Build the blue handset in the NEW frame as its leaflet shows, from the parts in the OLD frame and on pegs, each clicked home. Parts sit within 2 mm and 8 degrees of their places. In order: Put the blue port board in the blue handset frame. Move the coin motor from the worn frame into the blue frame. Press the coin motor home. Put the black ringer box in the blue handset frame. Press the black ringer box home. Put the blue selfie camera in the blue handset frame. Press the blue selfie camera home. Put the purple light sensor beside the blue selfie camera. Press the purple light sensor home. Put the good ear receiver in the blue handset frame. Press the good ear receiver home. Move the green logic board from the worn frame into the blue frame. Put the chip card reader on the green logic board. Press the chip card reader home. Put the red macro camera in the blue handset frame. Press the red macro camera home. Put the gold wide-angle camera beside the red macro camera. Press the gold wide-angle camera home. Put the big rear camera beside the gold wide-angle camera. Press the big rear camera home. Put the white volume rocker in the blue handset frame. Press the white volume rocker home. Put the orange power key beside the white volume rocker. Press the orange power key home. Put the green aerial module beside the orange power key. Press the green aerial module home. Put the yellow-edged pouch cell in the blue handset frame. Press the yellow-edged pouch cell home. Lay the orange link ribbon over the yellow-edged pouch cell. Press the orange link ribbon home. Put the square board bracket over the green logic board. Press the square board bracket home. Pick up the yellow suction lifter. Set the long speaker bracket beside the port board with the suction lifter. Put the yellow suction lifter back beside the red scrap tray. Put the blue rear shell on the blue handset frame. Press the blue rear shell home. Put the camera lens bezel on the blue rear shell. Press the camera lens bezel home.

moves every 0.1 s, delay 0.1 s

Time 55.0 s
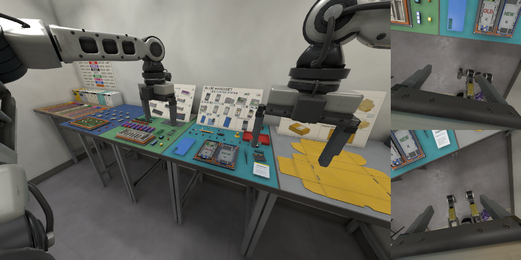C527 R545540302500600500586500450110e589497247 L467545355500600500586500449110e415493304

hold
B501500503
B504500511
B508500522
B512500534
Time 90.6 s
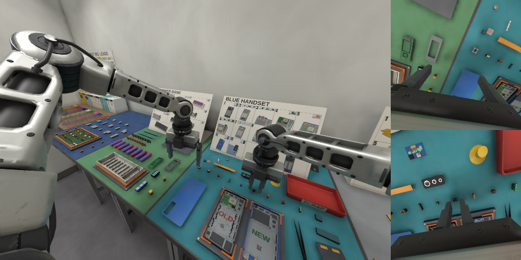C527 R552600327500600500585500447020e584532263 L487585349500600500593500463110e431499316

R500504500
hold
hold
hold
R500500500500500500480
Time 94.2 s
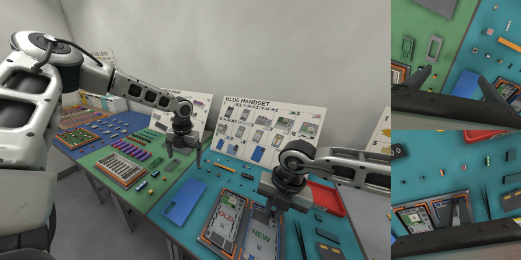C527 R555599305500600500586500448014e600527251 L487585349500600500593500463110e431499316

hold
R500498500 L493500494
R499492501499501500500 L485500488500499500500
R494487506498506501500 L475500479
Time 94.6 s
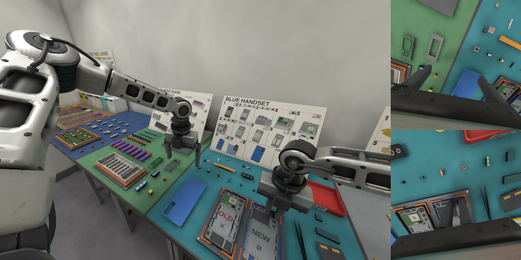C527 R555598305500600500585500448015e600527251 L484585347500600500593500464110e427498315

R487487513497513502500 L467500472
R478490524495522504500 L463500468
R471493532493530507500 L463500468
R467496535493534509500 L467501471
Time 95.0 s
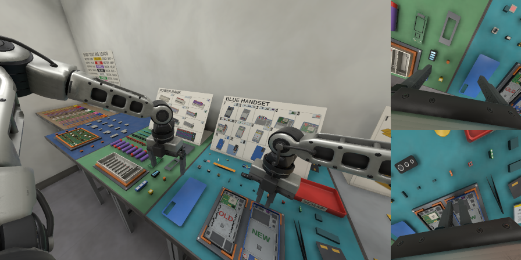C527 R548594313494600495571500429015e594527256 L472585336501600500593500464110e415499309

R467498536494534510500 L473501475
R467500536496534510500 L482500484
R467501536497534511500 L491500492
R467501537498535511500 L496501497
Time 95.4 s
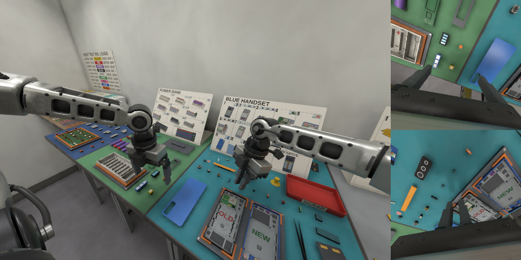C527 R533593329474596494521500402015e576533267 L462585327501600500593499464110e399506299

R467500537500535511500
R466500536502535511500
R468500536503534511500
R471502533504530510500
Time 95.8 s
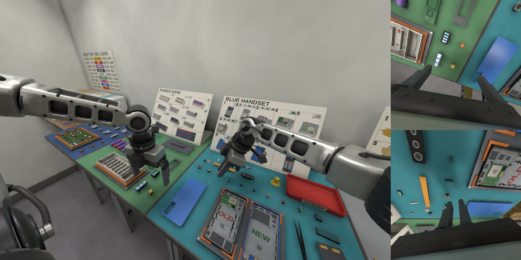C527 R519593345460591511471499404015e565537271 L461585326500600500593500464110e399506299

R476503528504525508500
R484504518503517505500
R492504510502510503500
R498503504502504501500
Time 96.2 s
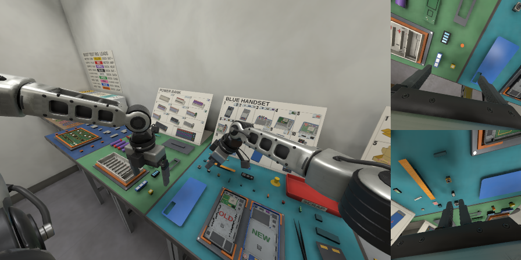C527 R511595353458587526447499415015e561539272 L461585327500600500593500464110e399506299

hold
hold
hold
hold
R500507501500499500500
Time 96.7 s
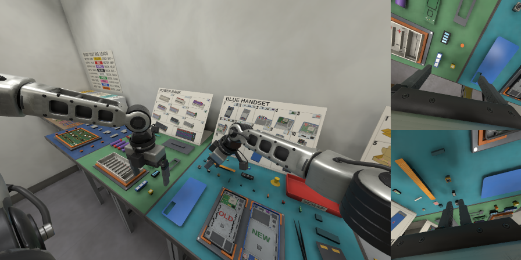C527 R511595353458587527446500416015e561539272 L461585327500600500593500464110e399506299

R500514501
R499514500500499500500
R500508500
hold
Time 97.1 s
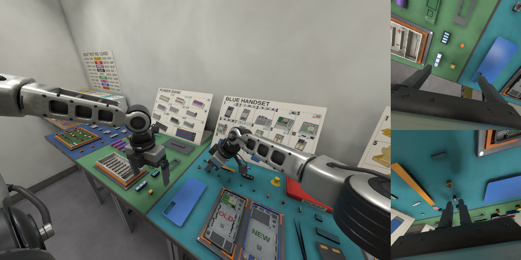C527 R511600353457586527447500415015e560542272 L461585327500600500593500464110e399506299

hold
hold
R500501499500500500485
hold
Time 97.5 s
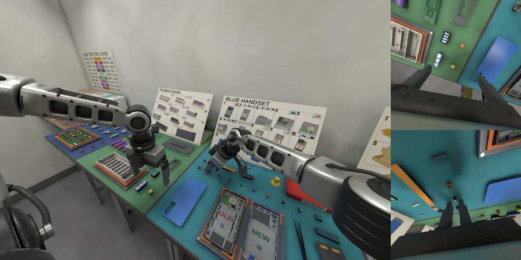C527 R511600353457586527447500415006e560543272 L461585327500600500593500464110e399506299

R500500500
hold
R499497500
R500491500
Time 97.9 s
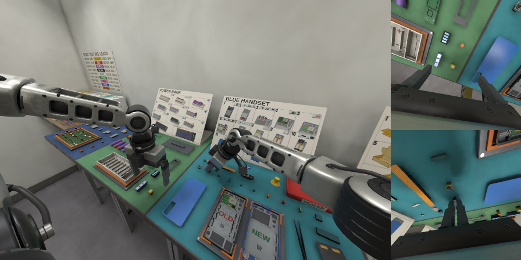C527 R511600353457586527447500415007e560542272 L461585327500600500593500464110e399506299

R504487496
R510487489
R520490479e540483491
R530492467e555483482
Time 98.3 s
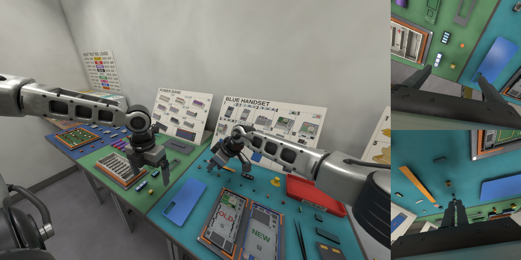C527 R515595349458587527447501415007e570537270 L461585327500600500593500464110e399506299

R537495458499499500500e558485475
R538498455e555487469
R538499456
R538500456
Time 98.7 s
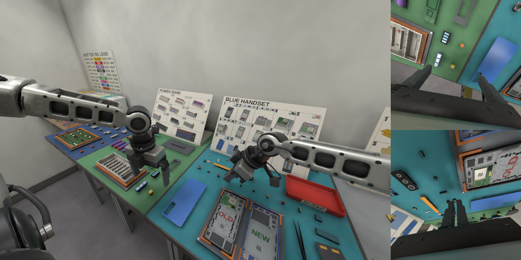C527 R531593331458587527448501415007e593532257 L461586326500600500593500464110e399506299

R538501458
R535503460
R529504467
R521505477
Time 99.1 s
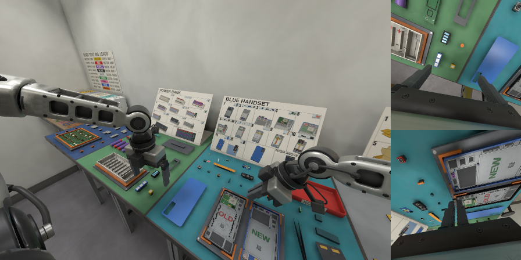C527 R544594316458587527448500415007e606530245 L461586327500600500593500464110e399506299

R512506487
R505507495500499500500 L500500500
R501507500
R500505501
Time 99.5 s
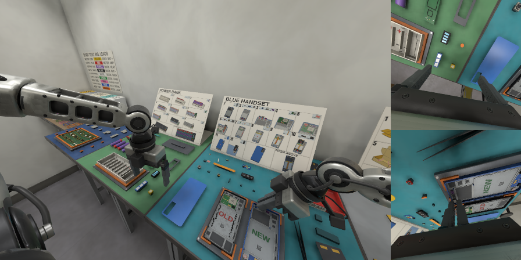C527 R548597311457587526448500414007e610532238 L461585326500600500593500464110e399506299

R500503500
hold
hold
hold
R500500500500500500522
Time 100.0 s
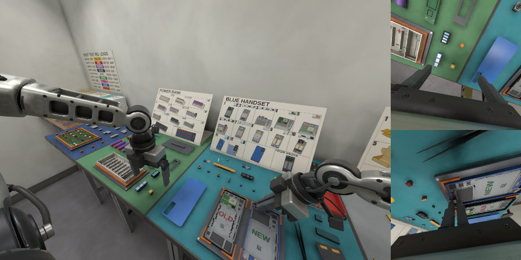C527 R548598311457587526448500414007e610532238 L461585326500600500593500464110e399506299

hold
hold
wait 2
R500499500
R502500502496500493500
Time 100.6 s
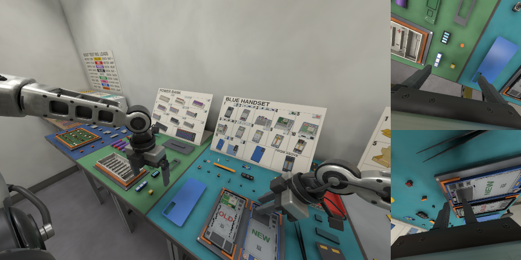C527 R548598311457587526448500414029e610532238 L461585326500600500593500464110e399506299

R506500505488500482500
R508500507483500473500e462468541
R510500507482500469500
R509501505486500475500
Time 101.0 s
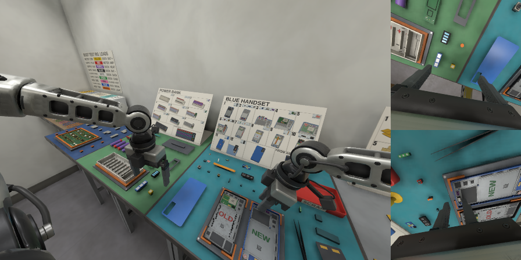C527 R551598313483598509449499414029e602525248 L461585326500600500593500464110e399506299

R504505503493500488500
R501508501
R500508500500500499500
R500505500
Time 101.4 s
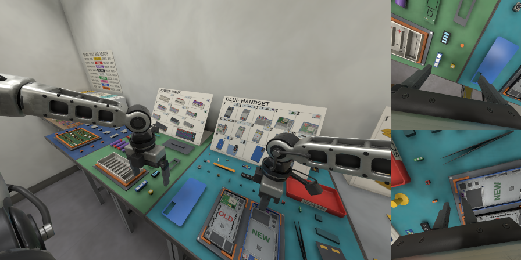C527 R553600314500600500448500414029e591522258 L461585327500600500593500464110e399506299

hold
hold
R500498500
R499492500500499500500
